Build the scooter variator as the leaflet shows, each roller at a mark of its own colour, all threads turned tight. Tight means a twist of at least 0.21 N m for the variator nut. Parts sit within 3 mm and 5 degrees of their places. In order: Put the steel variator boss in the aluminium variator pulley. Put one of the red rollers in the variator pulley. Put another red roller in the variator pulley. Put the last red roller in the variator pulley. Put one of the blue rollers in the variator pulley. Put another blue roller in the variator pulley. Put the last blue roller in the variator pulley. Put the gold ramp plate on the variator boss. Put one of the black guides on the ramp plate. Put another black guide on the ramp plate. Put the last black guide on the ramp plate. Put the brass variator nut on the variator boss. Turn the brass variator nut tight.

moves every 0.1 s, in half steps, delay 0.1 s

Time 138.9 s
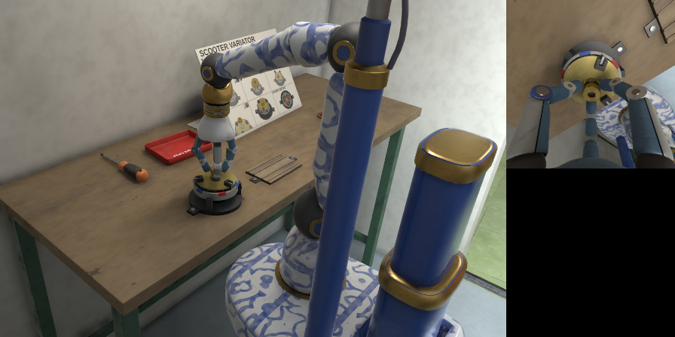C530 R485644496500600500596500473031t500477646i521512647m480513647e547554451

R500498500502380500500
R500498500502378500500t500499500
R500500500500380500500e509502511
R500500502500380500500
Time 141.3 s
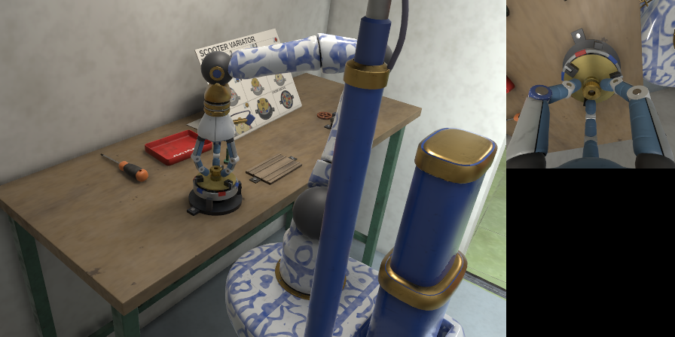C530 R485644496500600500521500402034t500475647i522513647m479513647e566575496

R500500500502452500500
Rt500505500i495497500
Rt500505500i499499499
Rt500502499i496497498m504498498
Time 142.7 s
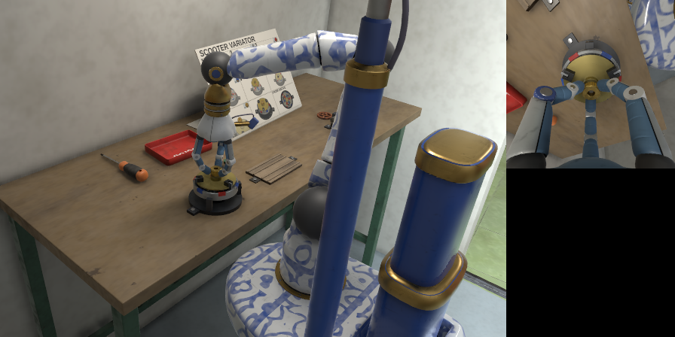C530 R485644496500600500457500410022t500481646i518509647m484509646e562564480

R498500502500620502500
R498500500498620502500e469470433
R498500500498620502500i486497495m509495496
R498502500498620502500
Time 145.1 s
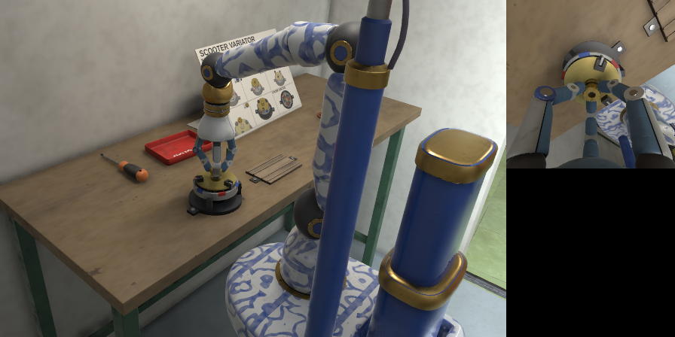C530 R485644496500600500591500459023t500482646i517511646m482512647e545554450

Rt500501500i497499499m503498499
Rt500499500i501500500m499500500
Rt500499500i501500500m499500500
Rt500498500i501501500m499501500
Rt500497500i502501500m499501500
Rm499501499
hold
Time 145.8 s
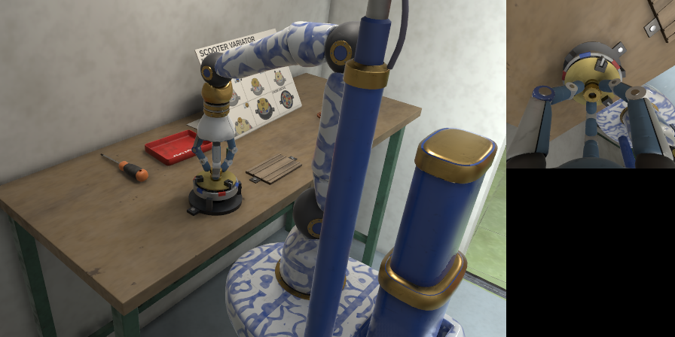C530 R484644496499600500592500460030t500479645i520513647m480513646e546554450

hold
Rt500498500m499500500
R500500498500492500500t500497501i501500500
R500500498500452498500m499499501e507502507
R500500500502408498500t500498501i501500500
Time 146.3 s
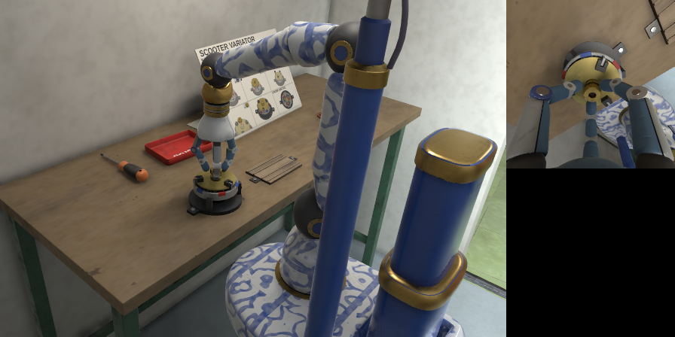C530 R485644496500600500596500473032t500476646i521513647m479513646e546554451

R500500502502384500500
R500500500500380500500
R502500500500380500500
R500500500500378500500
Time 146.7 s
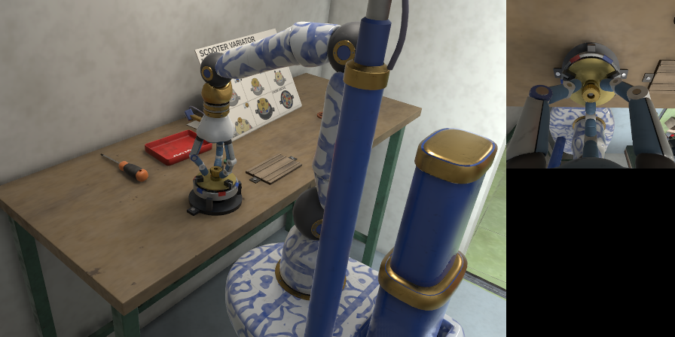C530 R484644496500600500584500554033t500475647i521513647m478513647e547554452

R500500500500378500500e509500511
R500500500502380500500
R500500500502380500500
R500498500502380498500
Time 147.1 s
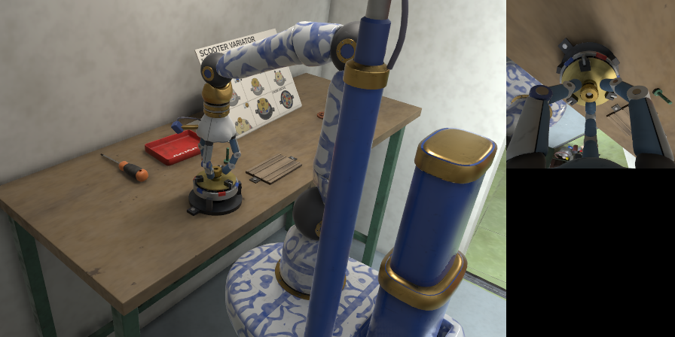C530 R485644496499600500513500599033t500475647i521513647m478513647e549554454

R500498500500380498500
R500500500500380500500e512502518
R500500500500380500500
R500500500502378498500
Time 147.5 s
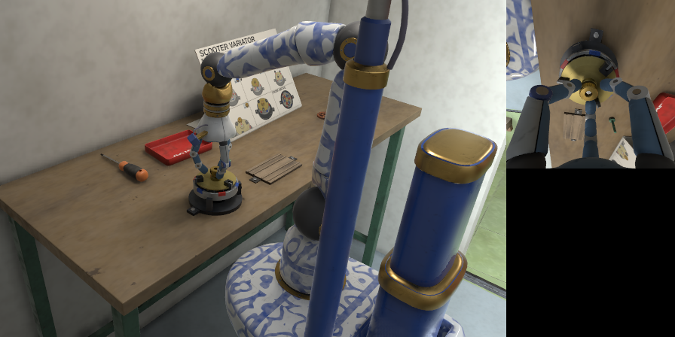C530 R485644496499600500432500574033t500475647i521513647m478513647e551555457

R500500500502380498500e517508526
R500500500500380500500
R500498500500380500500e525512542
R500498498502380500500
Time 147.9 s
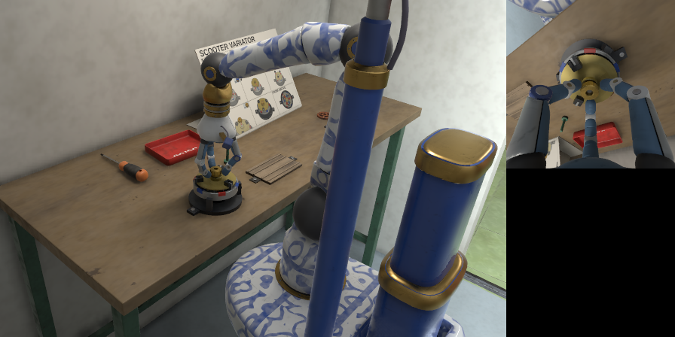C530 R484644496499600500400499496033t500475647i521513647m478513647e555557463

R500500500502380498500e529520556
R500500500502380498500
R500498500500380498500
R502498498500380500500e530540579
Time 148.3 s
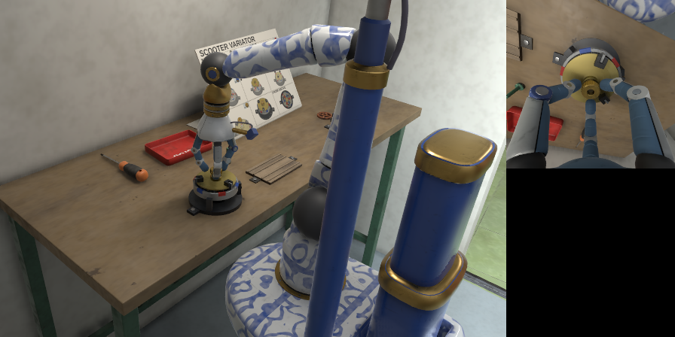C530 R485644496500600500439500421033t500475647i521513647m478512647e561562476

R500500500500380500500
R500500500502380500500
R500500500502380500500e514556579
R502500500502388500500t500503500i497498500m503498500
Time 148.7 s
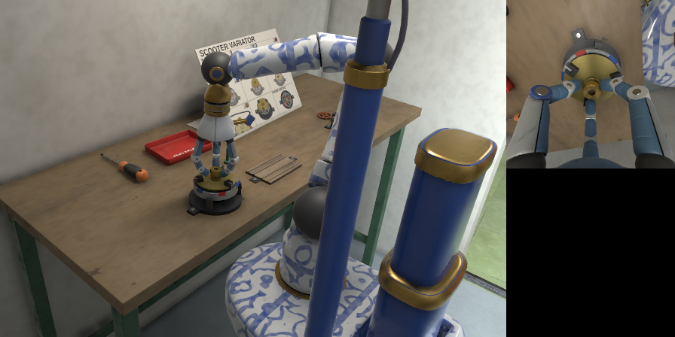C530 R485644496499600500522500402033t500475647i521513647m478512647e566572493

R500500502500430500500t500505500i495497500m505497500
R500500498500474498500t500505500m505497500
Rt500505500i499499500m505497500
R500500500500500500500t500501499i497498498m503498498
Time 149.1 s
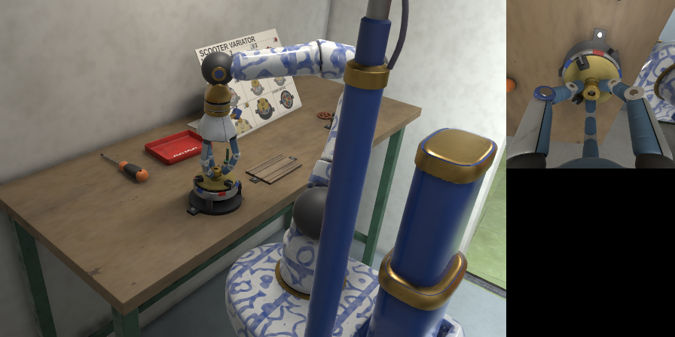C530 R485644496500600500551500414025t500480647i519511647m482510648e566577499

Rt500504498i492496496m507496496
R500500500500508500500t500505497i490495495m509496495
R500498500500548500500i491495496e497478473
R500498500500592500500
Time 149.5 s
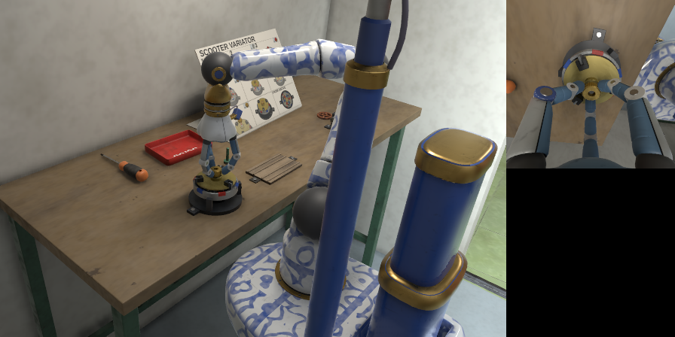C530 R485644496500600500539500408023t500481646i519510646m483510646e566575497

R500498500500616500500m507495497
R498500500500620500500t500505498i489497496m508494496e484446421
R498500500500620502500t500506497i488497495m509493495
R498500500498620502500t500507497i486497495m509493495
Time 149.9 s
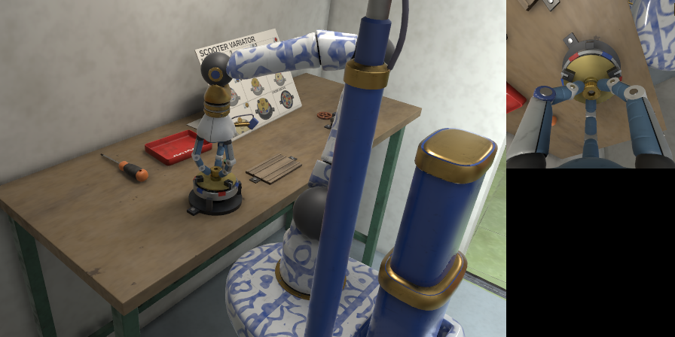C530 R485644496500600500457500410023t500481646i519509646m484510646e563564480

R498500500498622502500e470464425
R498500500498620500500t500508497
R498500500500620500500
R496500501500620500500e471482448
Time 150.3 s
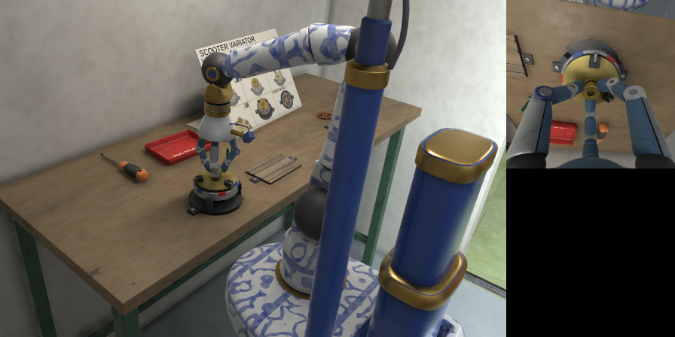C530 R485644496500600500403500475023t500480646i518508646m483508646e556557465

R496500501500620502500
R496500501500620502500
R496502501500620502500
R498502502498620502500i488499496m510496496
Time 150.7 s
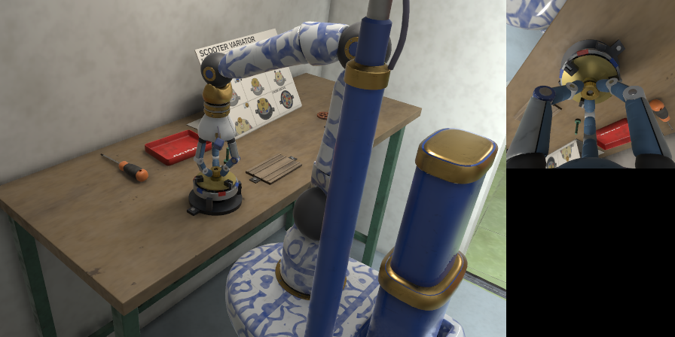C530 R485644496500600500419500558023t500480646i517508646m483507646e551555457

R498500502498620502500e490498487
R496500501500620502500
R498502502500620500500
R498502502500620500500i491497496m512496495
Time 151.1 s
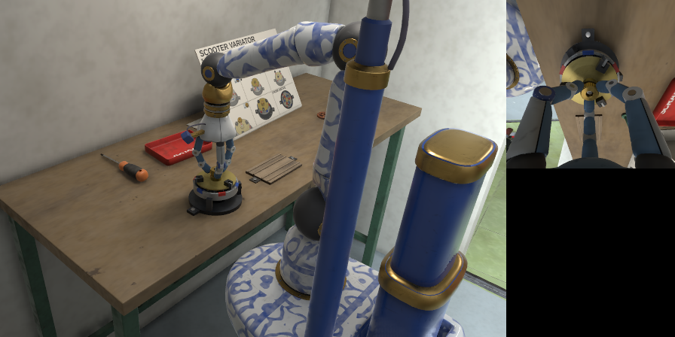C530 R485644496500600500492500600023t500480646i516509646m482508647e549554454

R498502502500620500500
R498502502500620502500
R498502502500620502500
R498502502500620502500
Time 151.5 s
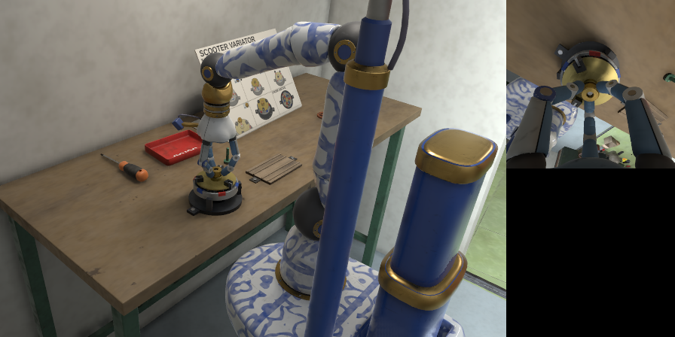C530 R485644496500600500571500570023t500481646i515510646m481509647e547554452

R498502500500620500500
R498502500500620500500
R498502502500620500500e500500500
R498502502500612500500i491494495
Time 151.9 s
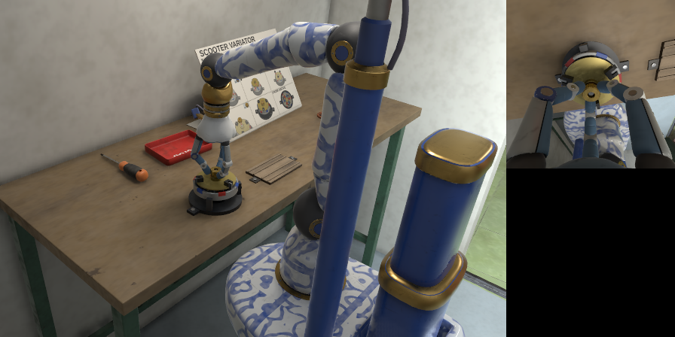C530 R485644496500600500600500491022t500482646i516511646m482510647e546554451

R498500502500572500500
hold
hold
hold
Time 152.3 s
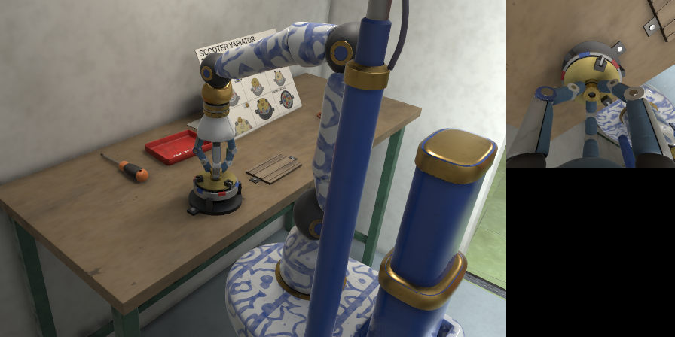C530 R485644496500600500592500460025t500482646i518511647m481512648e546554451

Rt500503499i494497498m506496498
Rt500499500i499500500m500500501
Ri501500500m499500500
R500502500t500498500i501500500m499501500
Rt500498500i502501500m499501499
Rt500497500i502501499m498501499
Ri502501499
Rt500498500i501501500
Rt500497500
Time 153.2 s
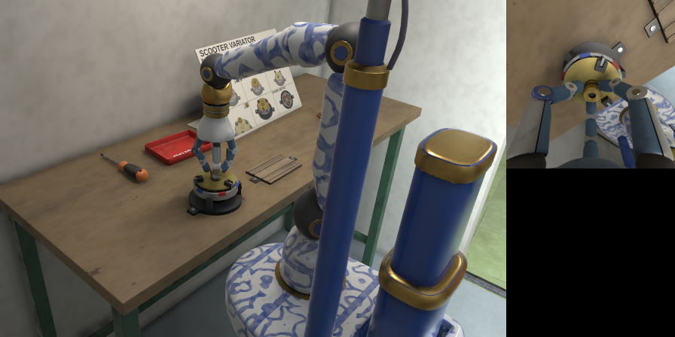C530 R485644496500600500592500461031t500478646i521512646m479513647e546554451

Rt500497501i501500501
R500498500500476500500
R500498500502430500500m500499500
R500500500502394500500
R500500500500380500500
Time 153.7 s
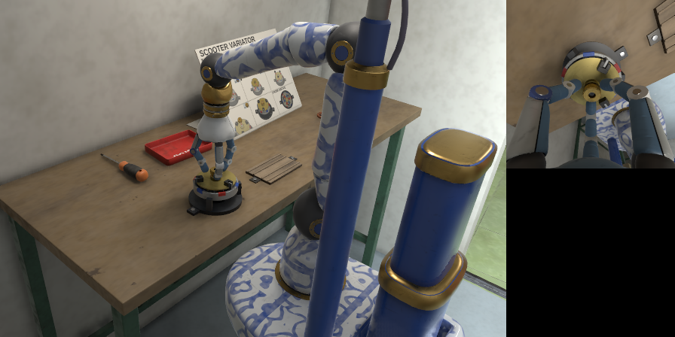C530 R485644496500600501600500492033t500475647i522512647m479513647e546554451

R500500500500380500500
R500500500500380500500e507500511
R500500500500380500500
R500500500502380500500
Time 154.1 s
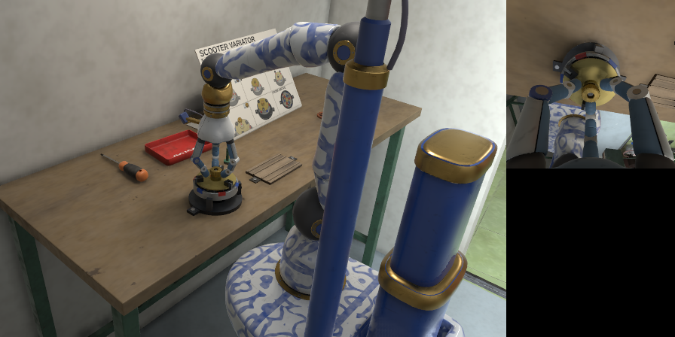C530 R485644496500600500571500571033t500475647i522512647m479512647e547554453

R500500500502380500500
R500500500500380498500
R500500500500380498500e506502513
R500498500500380500500
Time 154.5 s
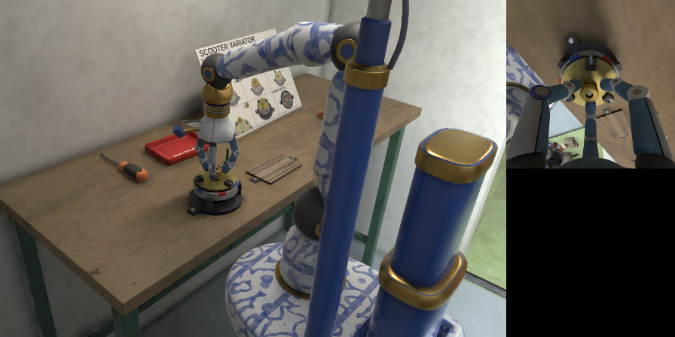C530 R485644496500600500492500600033t500475647i522512647m479512647e549554454

R500498500500380500500
R500500500502382500500e514504518
R500500500502380500500
R502500500502380500500e518506529
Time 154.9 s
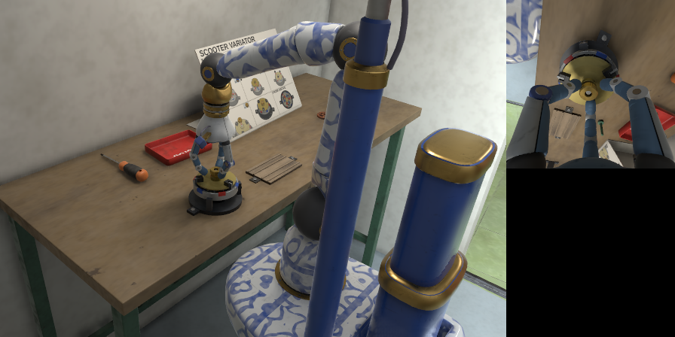C530 R485644496499600500419499559033t500475647i522512647m479512647e552555458

R500498500502380498500
R500500500500380498500e521512539
R500498500500380498500
R500498500500382500500e531522559
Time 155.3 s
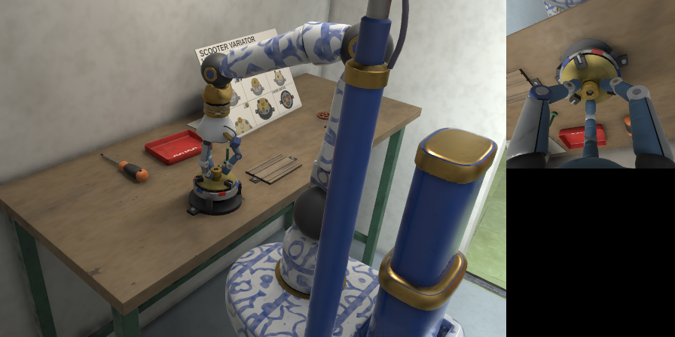C530 R485644496500600500403500476033t500475647i522512647m479512647e556558466

R500500500502408500500t500505500i495497500m504498500
R500502500502452500500
Rt500505500i495497500m504498500
Rt500501500i500500499m504497500
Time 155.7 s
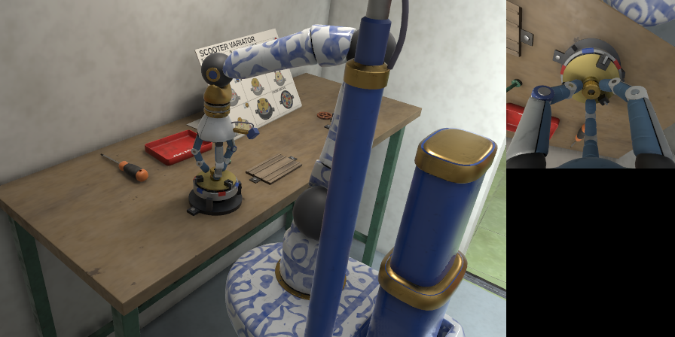C530 R485644496500600500429500429027t500479647i519511647m482511647e560560472

Rt500502499i497498499m501499500
Rt500511495i485491493m511493494
Rt500520490i475485485m521488486
hold
R498498500500524500500
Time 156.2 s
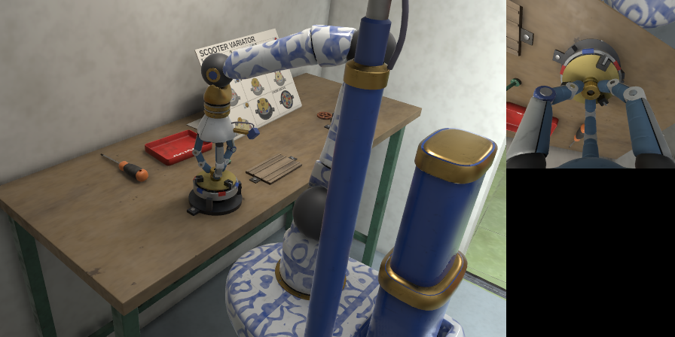C530 R485644496500600500429500430022t500481646i517511647m485508645e560560472

R498498500498568500500m519490488
R498498500498602500500e474480450
R498498500500612500500t500519490i475485484m520489487
R498500500500614502500t500522489i473484482m523487485
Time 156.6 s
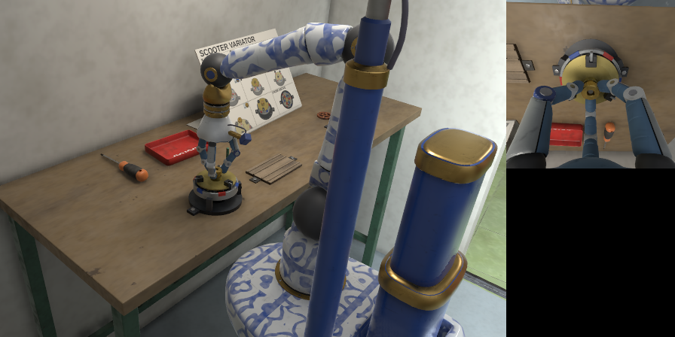C530 R485644496500600500401500484021t500480646i517510647m486509645e555557463

R498500500500614502500t500524487i470482479m525486482
R498500500500614502500t500525486i469482478m527485481
R496500499500614500500e486496482
R496500499500614502500i470482478
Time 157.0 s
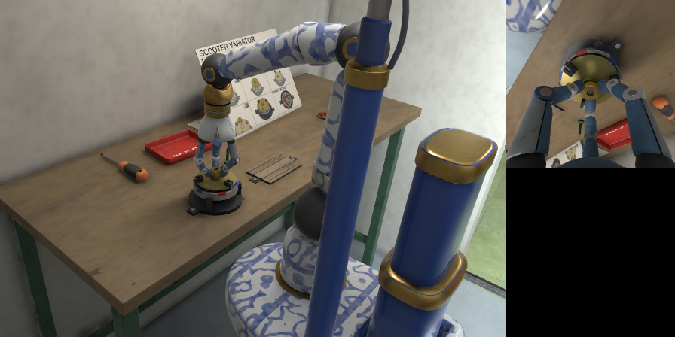C530 R485644496500600500421500562021t500480646i516510646m485508645e551555457

R496500499500614502500
R496500499500600502500
R494500499500576502500
R494500499500556502500
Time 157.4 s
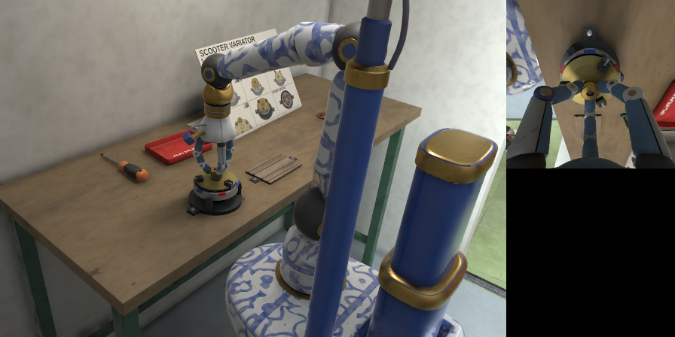C530 R485644496500600500480500598021t500480646i516510646m485508645e549554454

R494500499500548502500
R494500501500548500500
R494500501500548500500
R494500501500548502500i469485478m525482481
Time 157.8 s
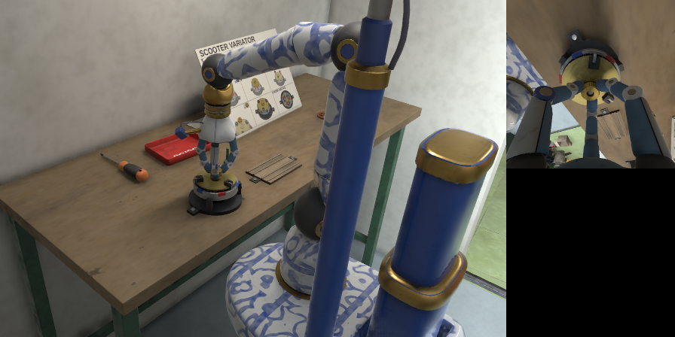C530 R485644496500600500514500599021t500481646i516506646m486512645e548554453

R496498501500548502500t500525486i470487480m525480481
R496498499500538500500i470489480m524478480
R496498501502520500500i469491480m523476480
Ri469492480m522474480
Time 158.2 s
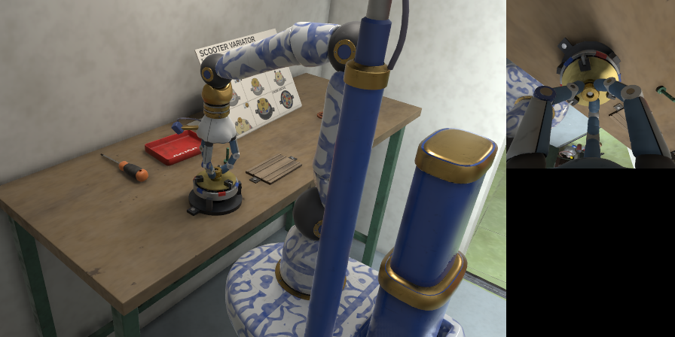C530 R485644496500600500539500592020t500481646i516504645m488514645e547554452

hold
Ri469494481m521472480
hold
Rt500513494i485495492m514486491
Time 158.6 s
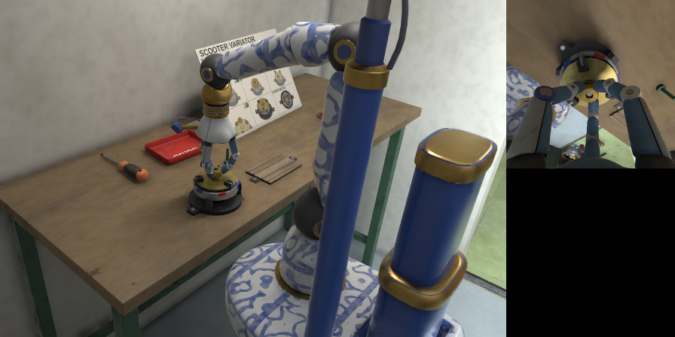C530 R484644496500600500540500592020t500481646i514505645m485513646e547554452

Rt500501500i501499500m503501500
Rt500499500i502499500m502501500
R500500500t500499500i502500500m501501500
Rt500499499i502500499m500501499
Rt500498499i502501499m499501499
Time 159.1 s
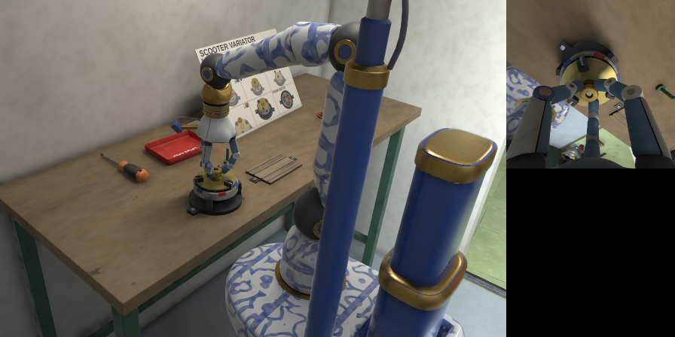C530 R485644496500600501540499592025t500478646i518505646m484516646e547554452

Rt500495499i506505500m495500499
Rt500495500i505506501m493499500
Rt500497501i504506502m495498501
Ri501504501
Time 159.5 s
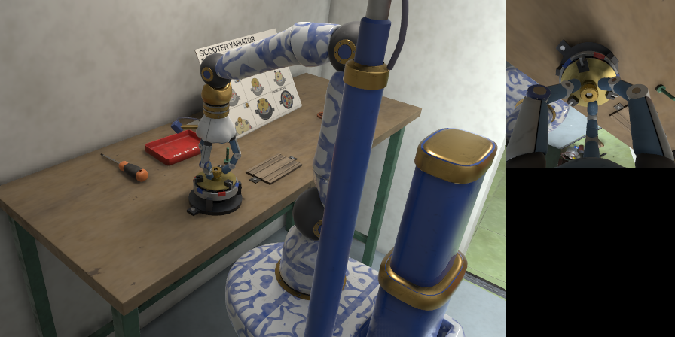C530 R484644496500600501540500592036t500473646i522511646m478515646e547554452

Rm499499501
hold
hold
R500494500500466500500m500499500
R500488500500432500500e513502510
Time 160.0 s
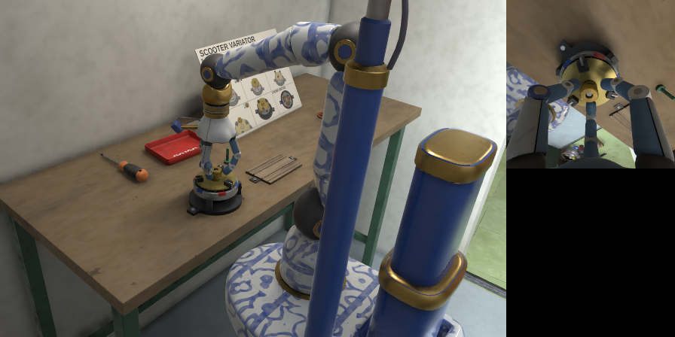C530 R484644496500600501532500595037t500473647i522513647m477514647e548554453

R500490500500418500500e513502512
R500498498500422500500e507502511
R500506500500450500500
R500510500500480500500t500503500i498499500m503498500
